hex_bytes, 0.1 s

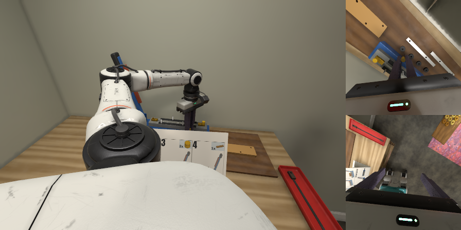R 372 106 -94, 0 100 0, 18 0 -98, 128. L 80 459 605, 0 100 0, -76 0 -65, 15. Base. Head 80 32. Camera 566, 0 53 85, 100 0 0

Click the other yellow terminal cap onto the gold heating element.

8008008008008008000006CE8567A87F8800705FFF800800800800800
